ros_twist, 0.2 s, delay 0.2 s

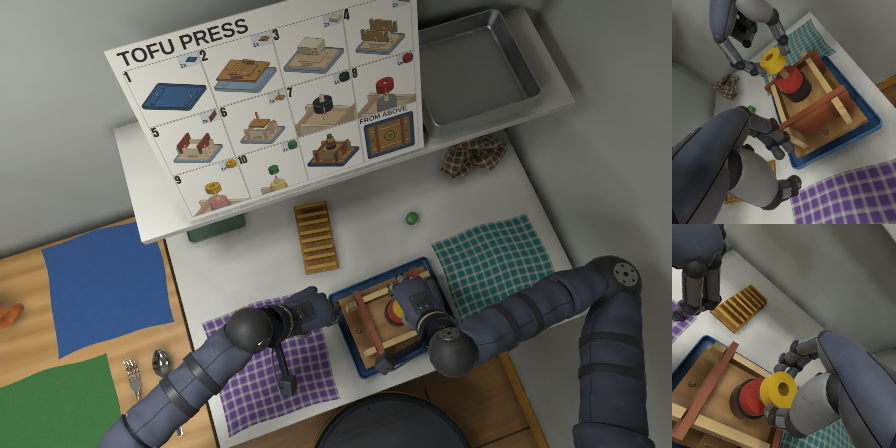R 429 -93 190, 0 -3 -100, 100 0 0, 35, tips 15 21 124, 24 70 125, 6 71 125, -10 42 56, -22 42 51. L 457 75 163, 0 0 -100, -12 99 0, 26, tips 15 -27 124, 24 -67 126, 7 -67 125, -10 -40 66, -22 -39 59. Base. Camera 341 84 1180, 28 -11 -96, -33 -94 1

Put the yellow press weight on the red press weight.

right_twist: {linear: {x: 0.000, y: -0.001, z: -0.036}, angular: {x: 0.00, y: 0.00, z: 0.00}}
right_gripper: {position: 0.020}
right_thumb: {thumb_x: 0.000, thumb_y: 0.000, thumb_z: 0.000}
right_index: {index_x: 0.000, index_y: 0.000, index_z: 0.000}
right_middle: {middle_x: 0.000, middle_y: 0.000, middle_z: 0.000}
right_ring: {ring_x: 0.000, ring_y: 0.000, ring_z: 0.000}
right_little: {little_x: 0.000, little_y: 0.000, little_z: 0.000}
left_twist: {linear: {x: 0.000, y: 0.000, z: 0.000}, angular: {x: 0.00, y: 0.00, z: 0.00}}
left_gripper: {position: 0.025}
left_thumb: {thumb_x: 0.000, thumb_y: 0.000, thumb_z: 0.000}
left_index: {index_x: 0.000, index_y: 0.000, index_z: 0.000}
left_middle: {middle_x: 0.000, middle_y: 0.000, middle_z: 0.000}
left_ring: {ring_x: 0.000, ring_y: 0.000, ring_z: 0.000}
left_little: {little_x: 0.000, little_y: 0.000, little_z: 0.000}
cmd_vel: {linear: {x: 0.000, y: 0.000}, angular: {z: 0.00}}
